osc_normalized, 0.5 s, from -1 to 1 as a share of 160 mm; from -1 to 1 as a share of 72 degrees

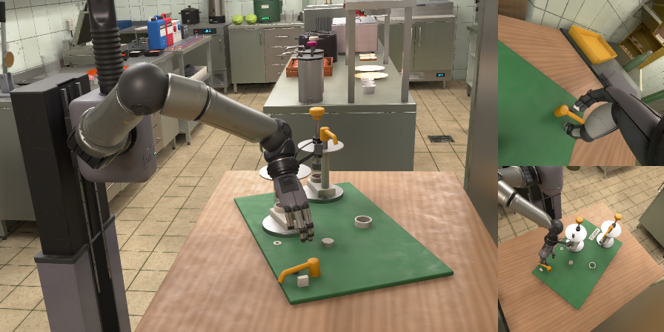R 520 -236 97, 13 7 -99, 26 -97 -3, 34, tips 13 17 104, 20 64 105, 6 64 105, -8 34 55. Base. Camera 598 -1201 583, -17 93 -34, 98 17 -5

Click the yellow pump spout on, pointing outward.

[0.062, -0.091, -0.084, 0.001, 0.015, -0.019, 0.07, 0.000, 0.000, 0.000, 0.000, 0.000, 0.000, 0.000, 0.000, 0.000, 0.000, 0.000, 0.000, 0.000, 0.000, 0.000]
